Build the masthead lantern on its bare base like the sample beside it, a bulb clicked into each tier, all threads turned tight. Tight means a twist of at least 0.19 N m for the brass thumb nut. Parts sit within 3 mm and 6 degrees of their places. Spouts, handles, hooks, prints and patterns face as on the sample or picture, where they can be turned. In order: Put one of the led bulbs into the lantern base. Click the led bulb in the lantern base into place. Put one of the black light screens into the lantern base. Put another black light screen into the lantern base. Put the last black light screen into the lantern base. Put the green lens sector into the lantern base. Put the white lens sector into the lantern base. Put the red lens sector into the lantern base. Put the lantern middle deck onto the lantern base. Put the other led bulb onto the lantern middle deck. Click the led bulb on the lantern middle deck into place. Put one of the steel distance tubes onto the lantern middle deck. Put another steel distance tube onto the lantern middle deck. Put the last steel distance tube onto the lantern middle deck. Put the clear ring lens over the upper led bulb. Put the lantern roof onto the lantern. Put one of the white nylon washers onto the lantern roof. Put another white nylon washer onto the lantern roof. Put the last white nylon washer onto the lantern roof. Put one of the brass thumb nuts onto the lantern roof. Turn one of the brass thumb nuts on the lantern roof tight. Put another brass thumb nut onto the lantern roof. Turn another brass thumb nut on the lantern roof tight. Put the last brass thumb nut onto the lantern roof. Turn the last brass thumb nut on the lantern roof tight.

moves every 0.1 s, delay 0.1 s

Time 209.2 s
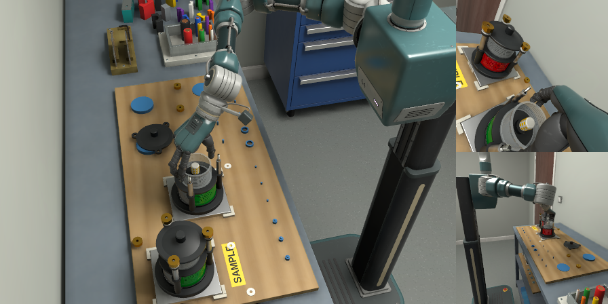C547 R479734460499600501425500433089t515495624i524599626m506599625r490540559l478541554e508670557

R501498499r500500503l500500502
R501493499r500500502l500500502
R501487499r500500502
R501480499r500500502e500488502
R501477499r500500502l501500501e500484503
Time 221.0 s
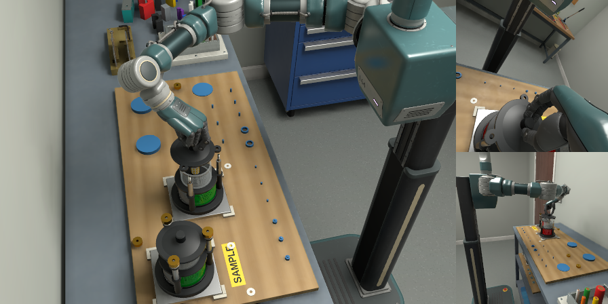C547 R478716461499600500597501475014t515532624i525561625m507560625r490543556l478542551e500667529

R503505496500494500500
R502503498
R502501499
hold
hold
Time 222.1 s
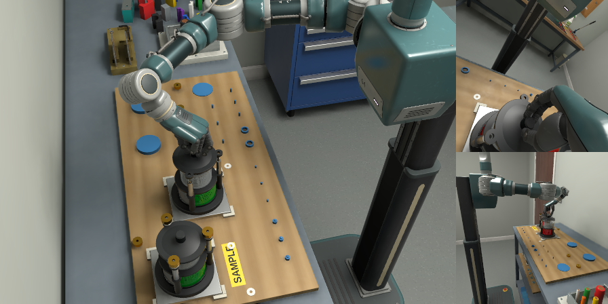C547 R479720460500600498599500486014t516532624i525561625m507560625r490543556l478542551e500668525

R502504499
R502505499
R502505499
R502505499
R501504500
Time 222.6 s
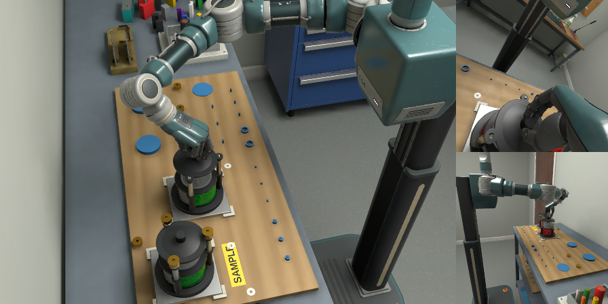C547 R479723459500600499599500486014t516532624i525561625m507560625r490543556l478542551e500670525

R501505500
R501505499
R502504499
hold
R502500500
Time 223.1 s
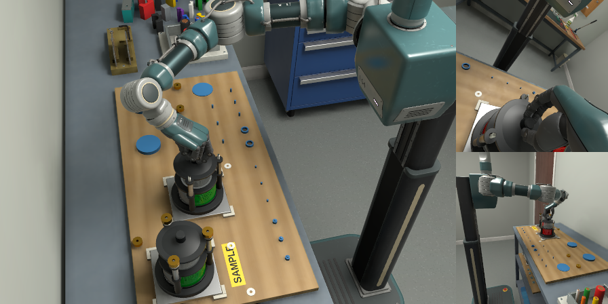C547 R479726459500600498599500486014t516532624i525561625m507559625r490543556l478542551e500671525

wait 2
Rt502512496i498494498m499495497
Rt500502500i500499500m500499500
Rt500499500i500501500m500501500
R501500499t500499500i500502500m500502500
Rt500499500i500502500m500502500
Rt500498500i500502500m500503500
Rt500493500i500507500m500509500r500498502l500499502
Ri499507500r500499504l500499503
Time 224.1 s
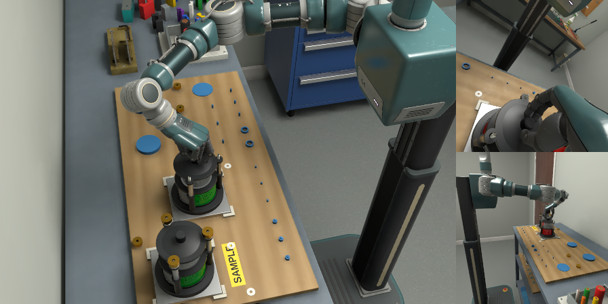C547 R479726459500600499599500486020t516528625i525564625m506563626r490543556l478542551e500671525

Rt500496500r500498507l501498506
Rm500502500l501499503
Rr500499503
Rr500500502l500500502
R502496499r500500502
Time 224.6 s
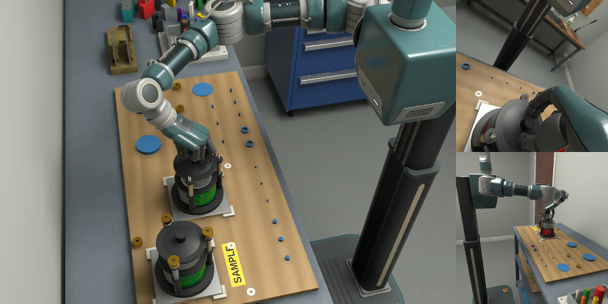C547 R479726459500600499599500486032t516523625i524570625m506571625r490541563l478540556e500671525

R502489499
R501483500r500500502l500500502
R501481500
R501484499
R502491499r500499501
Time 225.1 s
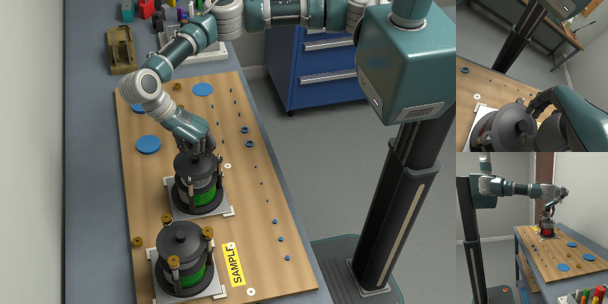C547 R479718460500600498599500486032t516523625i524570625m506571625r490541565l478540559e500668525

Rl501499501
hold
R501500499
Ri500501500
Rt499494501i499508502m499493495
Rt499482502i496521502m499481482
Rt500471499i494529499m499473462
Rt500471497i493526496m500480460
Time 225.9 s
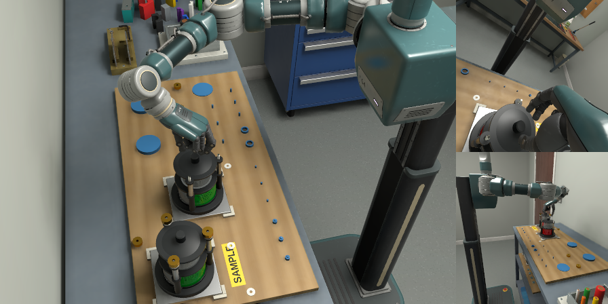C547 R479718459500600498599500486043t515512627i522585628m506557614r490540566l479539560e500668525

Ri494516496m501492469
Rt500490498i497507498m501499487
Rm501500495
Rm500501497
R502498498500501500500t500509501i500496501
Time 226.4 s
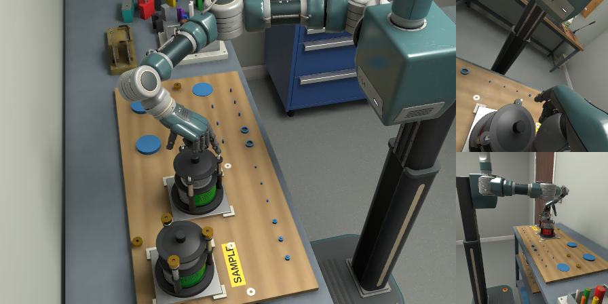C547 R479718459500600498599500486072t515488623i515606624m506543577r490540566l479539560e500668525

R504495494500503500500t500512502i500490502
R507493487500506500500t500512501i500489501e499495495
R512493479500510500500t500509499i499487498
R515495472500513501500t500510493i500488492
R517497467500516500500t500512486i500487485
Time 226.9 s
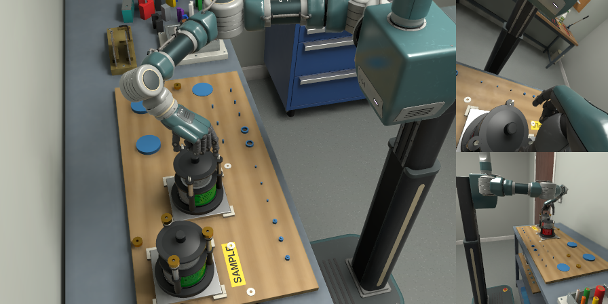C547 R482715453500600498597500475050t515503624i515590624m506544574r490540566l479539560e500667524

R518499464500518500500t501511484i501489485
R519501463500518500500t501509488i501490490e500499491
R519503464500518500500t501511494i501490496
R518506464500518500500t500502500i500501501
R519511464499518500500t500506498i500496498m500500498r500500498l500500499
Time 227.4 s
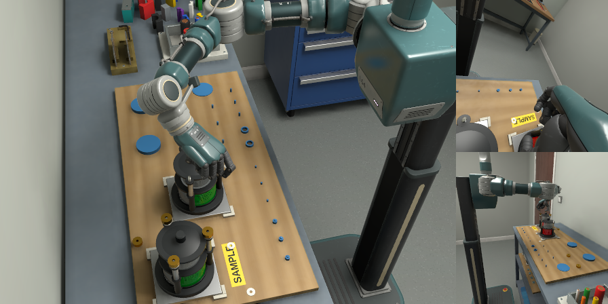C547 R491716434499600499584500445023t516520607i517572608m506544574r490540566l479539560e500667518

R519514464499518501500t500501499i500496499m500499500r500501500l500501500
R518517464500518501500t501503499r500501500l500501500e501504484
R518521464500518500500m500500501r500500501l500500501e502505483
R519525463500519500500i500499500e503508481
R519530463500519500500t500505498i501495498m500500498r500500498l500500498e504509478
